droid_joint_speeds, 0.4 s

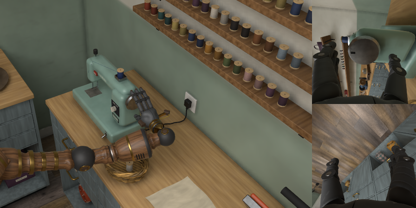R joints 53 0 62 0 -114 -90, 699 -236 844, 0 0 -100, 0 100 0, 126, tips 0 -75 145, 23 74 147, 0 74 147, -23 74 147. L joints 66 30 33 -82 -107 78, 515 740 1101, -67 74 0, 0 0 -100, 126, tips 0 74 146, 23 -74 147, 0 -74 147, -23 -74 147. Torso joints 645. Camera 766 -541 2202, -10 76 -64, 98 17 5

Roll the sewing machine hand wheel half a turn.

[0.00, 0.00, 0.00, -0.01, 0.00, 0.00, 0.00, 0.000, 0.000, 0.000, 0.000, 0.000, 0.000, 0.000, 0.000, 0.000, 0.000, 0.000, 0.000, -0.23, -0.17, 0.59, -0.02, 0.09, -0.34, 0.00, 0.000, 0.000, 0.000, 0.000, 0.000, 0.000, 0.000, 0.000, 0.000, 0.000, 0.000, -0.003, 0.000]
